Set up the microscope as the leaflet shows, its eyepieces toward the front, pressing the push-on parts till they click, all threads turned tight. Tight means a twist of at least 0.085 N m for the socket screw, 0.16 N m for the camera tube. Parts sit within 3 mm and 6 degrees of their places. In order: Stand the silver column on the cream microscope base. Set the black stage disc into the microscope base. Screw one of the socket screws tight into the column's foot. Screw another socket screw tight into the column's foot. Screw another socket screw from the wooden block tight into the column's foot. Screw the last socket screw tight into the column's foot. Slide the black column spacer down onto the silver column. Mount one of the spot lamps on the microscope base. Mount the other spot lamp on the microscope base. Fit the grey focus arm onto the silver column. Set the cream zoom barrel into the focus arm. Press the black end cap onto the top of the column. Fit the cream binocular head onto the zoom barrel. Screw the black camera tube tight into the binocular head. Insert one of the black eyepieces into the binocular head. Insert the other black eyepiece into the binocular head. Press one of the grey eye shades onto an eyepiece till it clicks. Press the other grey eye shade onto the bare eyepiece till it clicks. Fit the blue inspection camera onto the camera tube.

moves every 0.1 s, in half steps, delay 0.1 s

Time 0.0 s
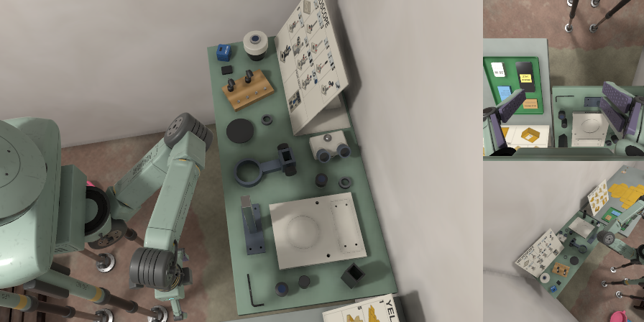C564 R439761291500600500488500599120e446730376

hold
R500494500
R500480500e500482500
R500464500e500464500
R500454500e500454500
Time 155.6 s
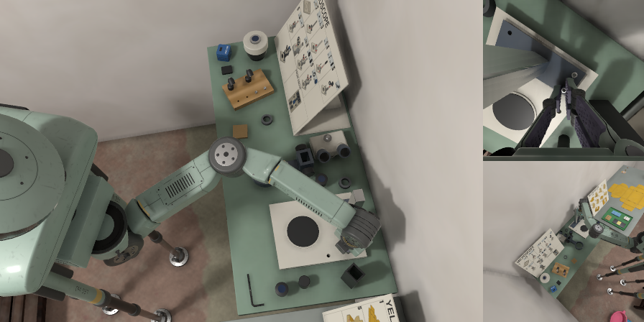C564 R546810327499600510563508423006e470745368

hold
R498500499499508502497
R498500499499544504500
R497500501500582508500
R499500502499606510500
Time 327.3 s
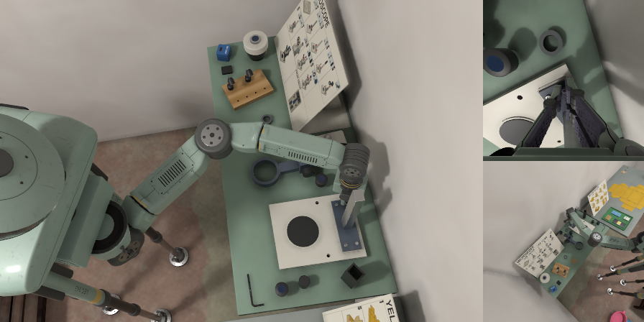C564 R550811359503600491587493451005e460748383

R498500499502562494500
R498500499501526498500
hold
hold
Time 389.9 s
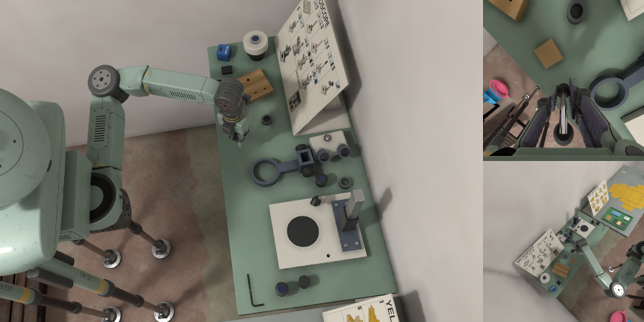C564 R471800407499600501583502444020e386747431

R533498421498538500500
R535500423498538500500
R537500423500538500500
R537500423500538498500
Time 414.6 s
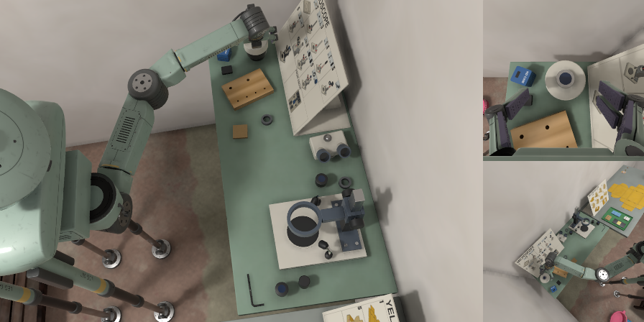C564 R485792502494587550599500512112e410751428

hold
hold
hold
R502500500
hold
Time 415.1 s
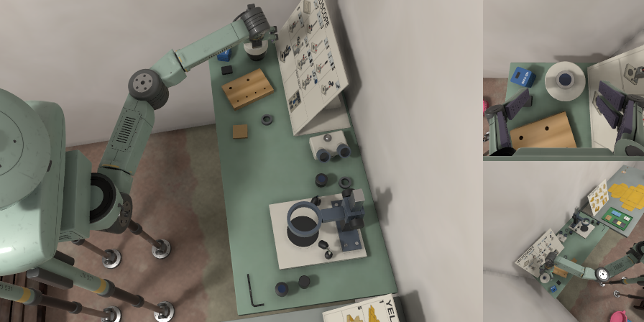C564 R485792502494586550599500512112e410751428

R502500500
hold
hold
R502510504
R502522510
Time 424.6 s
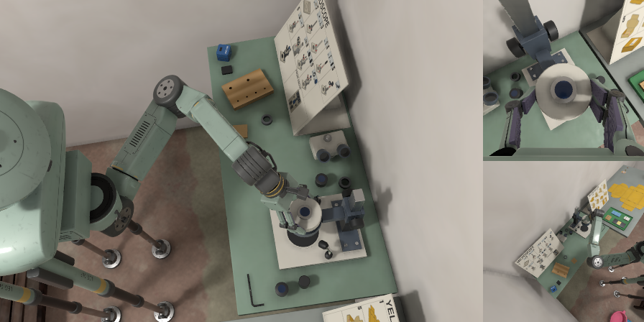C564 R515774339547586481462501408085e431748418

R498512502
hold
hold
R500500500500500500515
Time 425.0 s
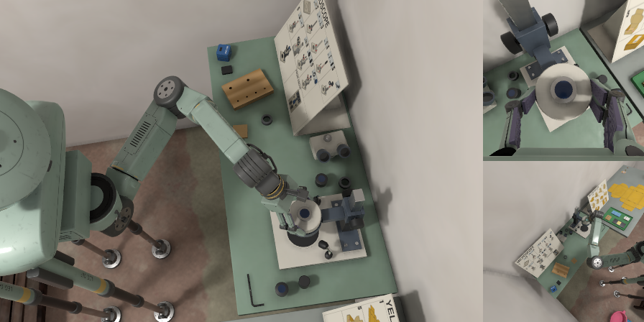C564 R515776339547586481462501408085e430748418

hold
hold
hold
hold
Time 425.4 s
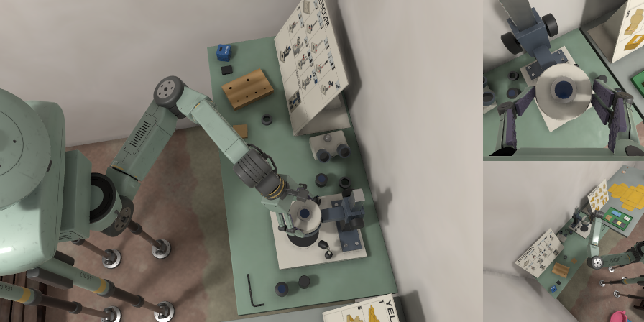C564 R515776339548586481462501408100e431748418

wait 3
R492488502
R484472507500500500464
R474454513502498500500
R471446521502496500500
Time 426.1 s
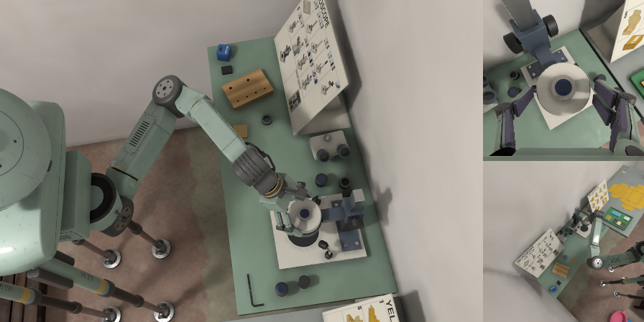C564 R512773340548586481462501408098e428746419

R467448543500486502500
R468460567500474506500
R467476587500466508500
R467490597502464508500
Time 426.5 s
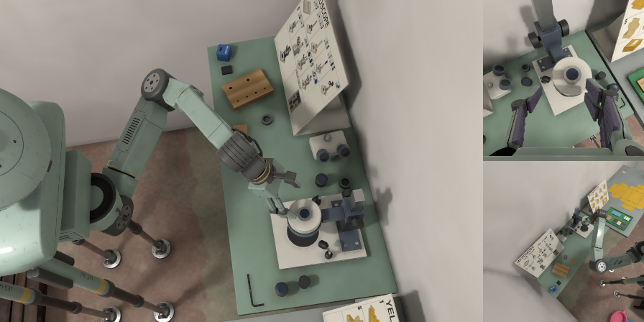C564 R505763353548587489477501403064e419741422

R465502601502462508500
R466506603500462508500
R465510599500462508500e443506518
R465512601500462508500e443506516
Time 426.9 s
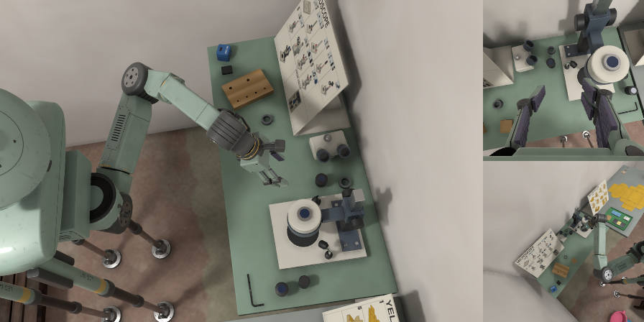C564 R499763371545589500500500400064e405740427

R466514603500462508500
R464516603500462508500
R463518601498462508500
R465518599498462506500
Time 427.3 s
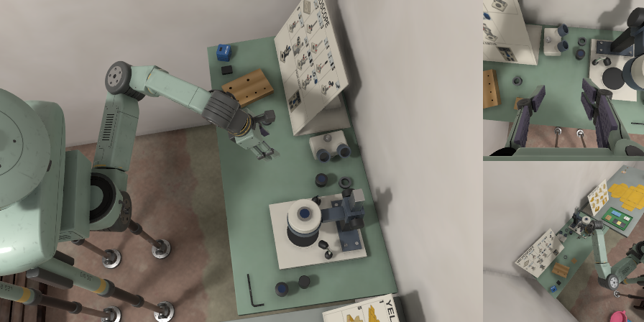C564 R491766392538592511527500404064e393741429

R465518601498462506500
R465520601498462506500
R465522601496462508500
R465524599496462506500
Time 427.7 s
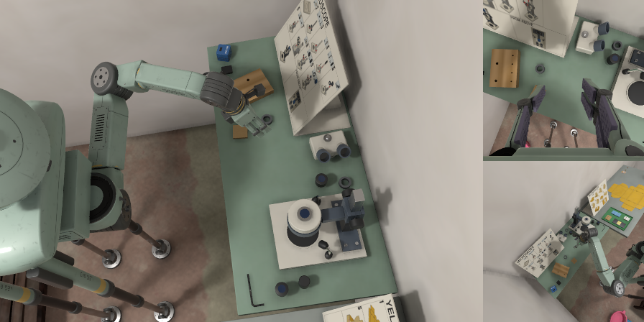C564 R484770413530594518552500414064e384742430

R463526599496462506500
R463526599496462506500
R465526599496462506500e478512501
R467528597496464504500e486518502
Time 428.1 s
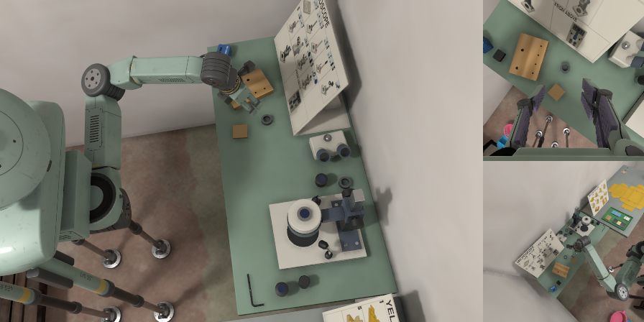C564 R476776436519596522575500434064e378744430

R467530595496464504500
R465530597494462504500
R465532597494460504500
R465536595494462502500
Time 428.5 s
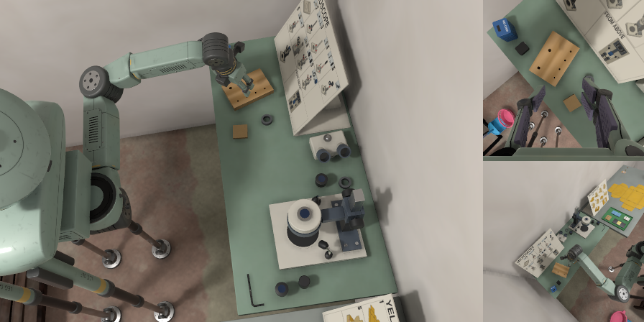C564 R469783456510597521590500456064e376747431

R467538595496462502500
R467540593496462502500
R469544589494464502500
R469550589494462500500
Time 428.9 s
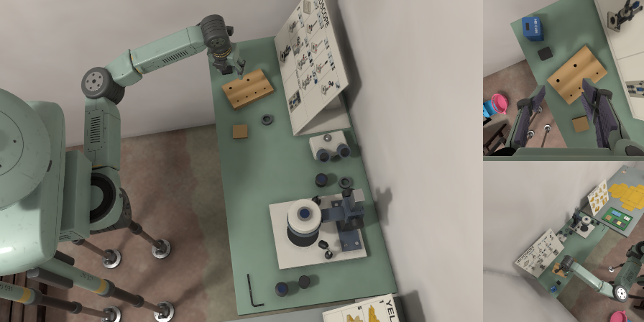C564 R463790473504598519598500479064e378750431

R473558583494462500500
R476564571494464500500
R484560553496470500500
R489548532498478500500
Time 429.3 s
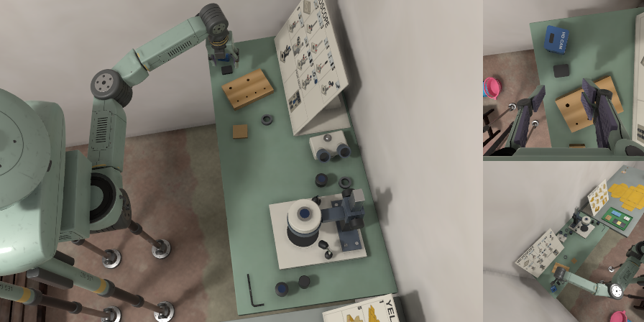C564 R457802490499599514600500505064e383756432

R496526514
hold
hold
hold
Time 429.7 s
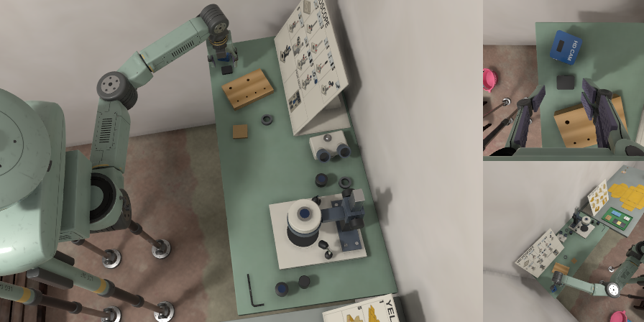C564 R456807492498599514599500512064e384757432

hold
hold
R502512500
R504528502
R504544502500498500500
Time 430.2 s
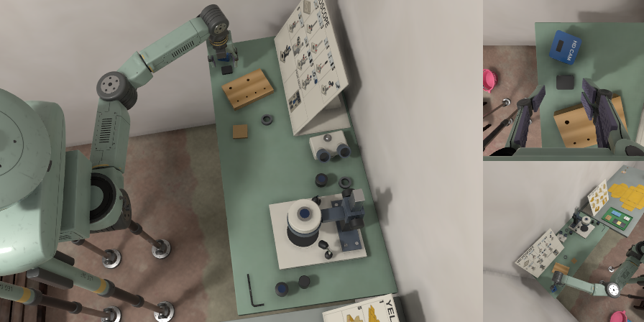C564 R456810492498599514599500512064e384759432

R504546504
R502536504
R500524502
hold
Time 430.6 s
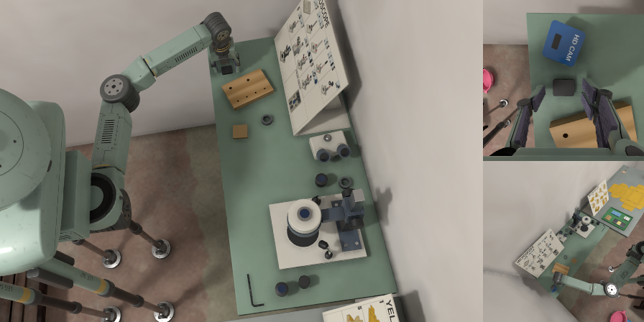C564 R457817493498599514599500513064e384762432

R500502500
hold
R500500500500500500464
R500500500
hold
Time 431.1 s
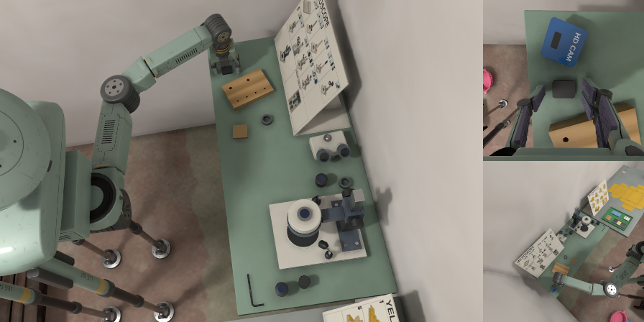C564 R457817493498599514599500513061e384762432

hold
hold
hold
hold
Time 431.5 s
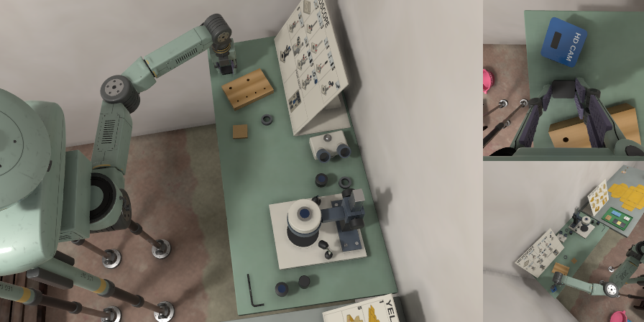C564 R457817493498599514599500513040e384762432

hold
hold
hold
hold
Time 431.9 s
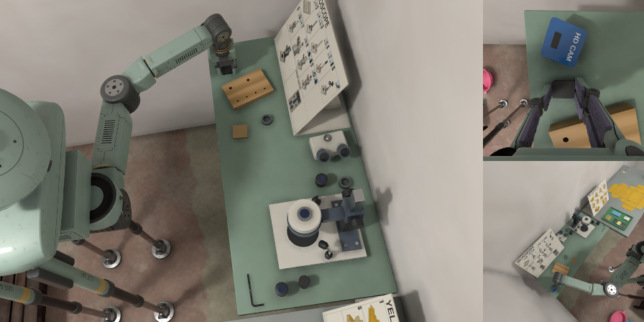C564 R457817493498599514599500513039e384762432

hold
R500488500
R502470498500504500500
R506440492500510498500
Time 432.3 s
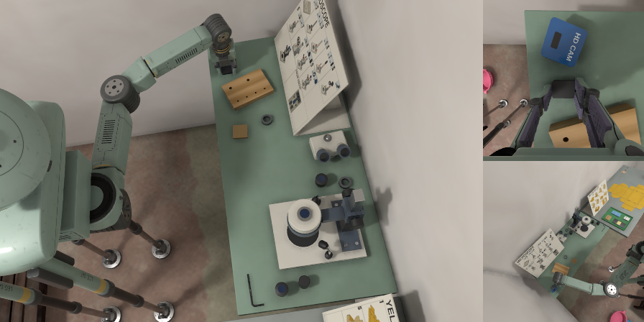C564 R457816493498599514599500513039e384761432

R509418484500516500500
R515404473500520500500
R523404461500522500500
R532410449500524500500
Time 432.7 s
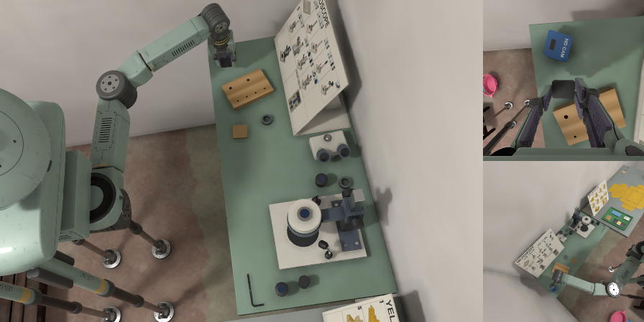C564 R459799489500599514600500501039e384752432

R538416439498526500500e516466495
R542424431498526502500
R543430426500524502500
R545434424500524500500e516446487
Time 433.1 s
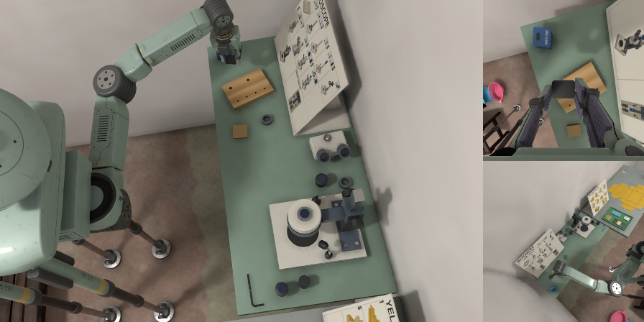C564 R467782476502599514599500483039e387745430

R549438420498524500500e515446483
R549444418498524500500
R551450416498524500500
R553450414500526500500
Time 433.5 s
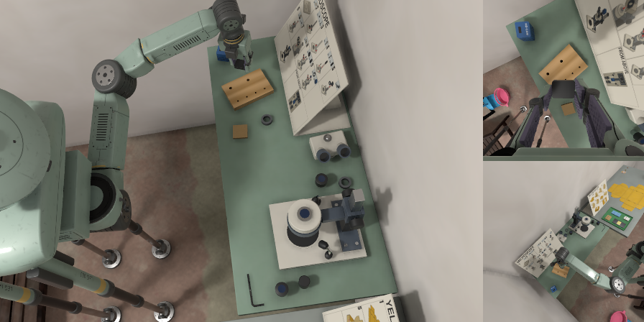C564 R478769457505599513593500464039e392736428

R551454414500524500500
R553456412500524500500
R551460414498524500500
R553462410498526500500
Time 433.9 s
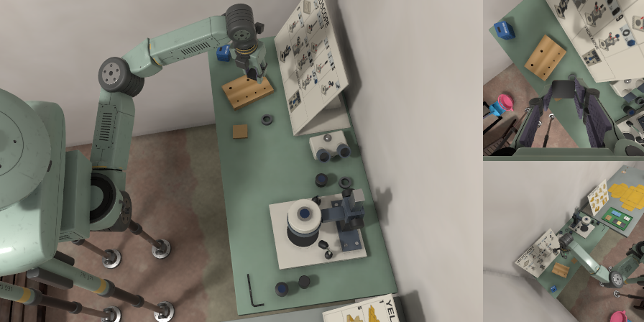C564 R488760442507599513587501450039e400730424

R553464412500524500500
R555466412500524500500
R555468412500524500500
R555468410500524500500
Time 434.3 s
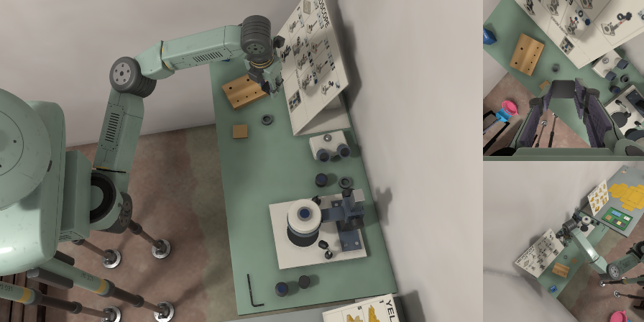C564 R499753423508599511576501436039e411726420

R555470408500524498500
R555472408498524498500
R555474408500524500500
R555476410500524500500
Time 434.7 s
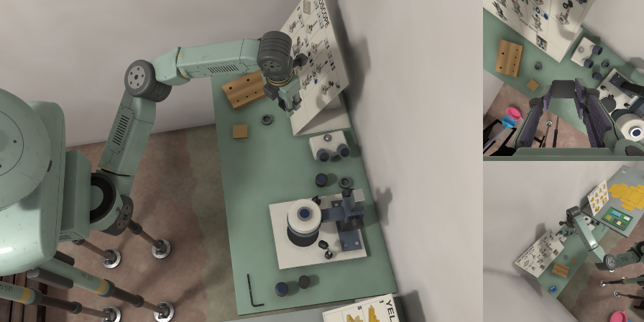C564 R510747404510599509564500423039e424722412

R555478408500524500500
R555478408500524498500
R557480406500526498500
R557482408500524498500e568504440
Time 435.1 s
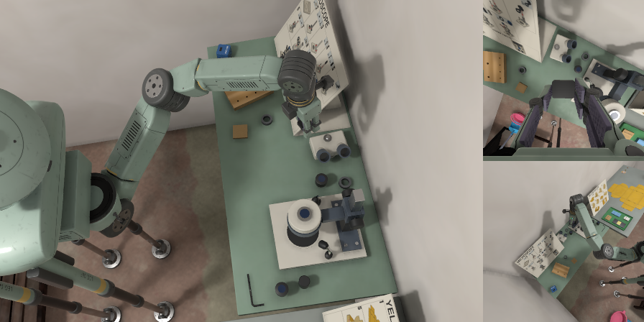C564 R522742385512599507550501413039e437720401

R557484406500524500500e572508431
R557488406500524500500
R557490406500524498500
R557494406500524498500
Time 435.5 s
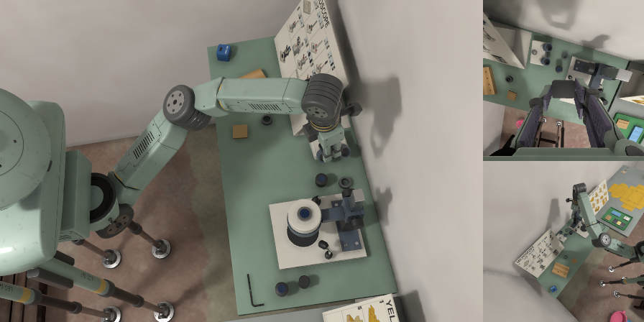C564 R533739366512599505534500406039e451720385

R555502408500524498500
R551516414500524498500
R545526426500520498500
R530530453500514498500
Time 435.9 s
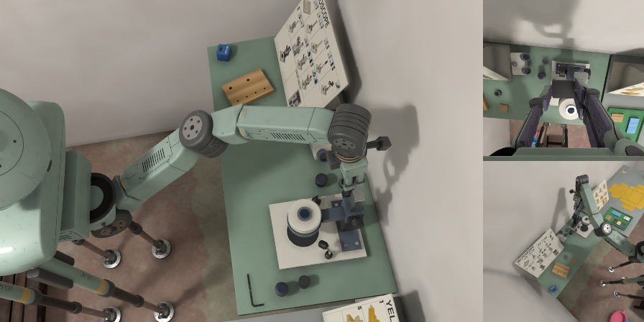C564 R545741345513599502516500401039e460722368

R515526475500508500500
R506516492
hold
hold
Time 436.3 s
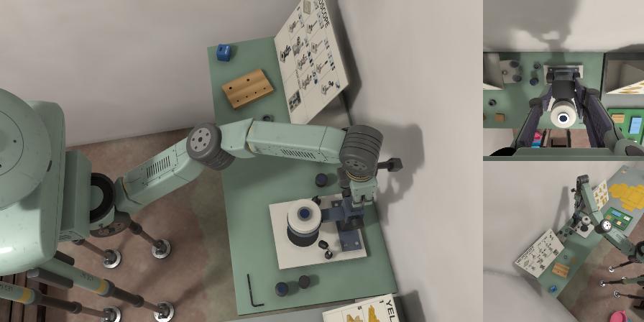C564 R548745342513599502512500401039e462724366

hold
R498504502
R498510502
R500516504500500498500
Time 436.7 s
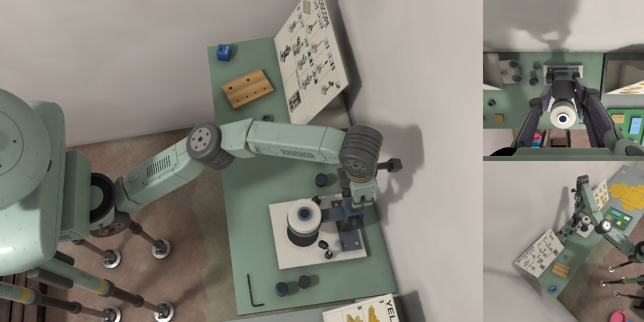C564 R547746342514599502512500401039e462724367

R500520502
R500524502
R502532500
R504536502
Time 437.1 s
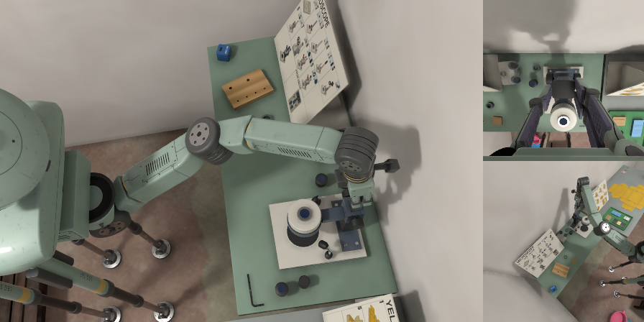C564 R547747342516599502512500401039e461725370

R504540502
R504540502500500504500
hold
hold
R502534502
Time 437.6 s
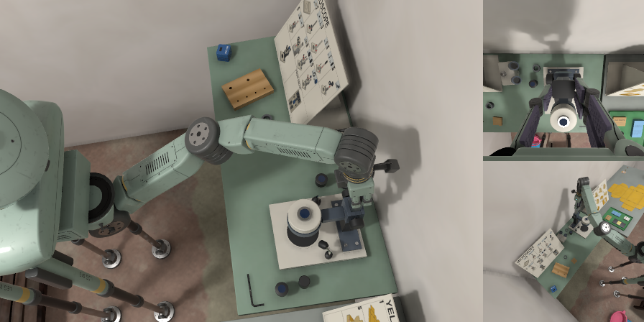C564 R547747342516599502512500401039e461725370

R502528502
R502518500
R500506500
R500500500
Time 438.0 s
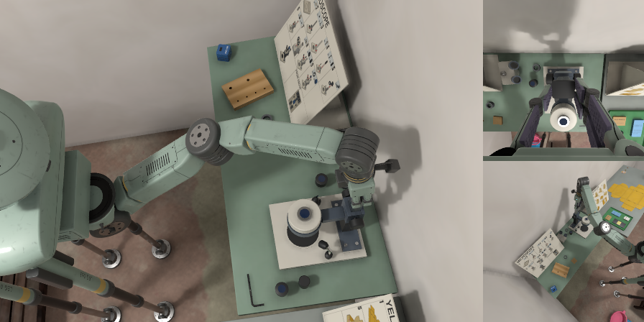C564 R547747342515599502512500401039e461725369

R500494500
hold
hold
R500494500500500502513
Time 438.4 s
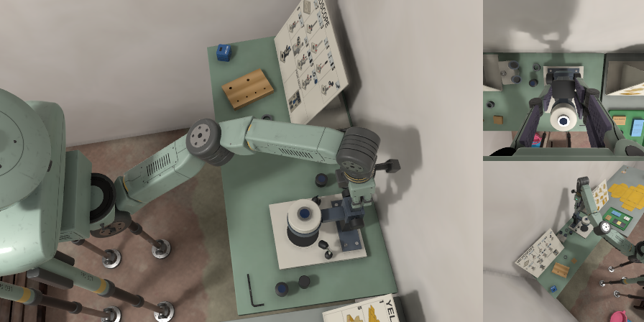C564 R547747342515599502512500401039e461725369

hold
hold
hold
hold
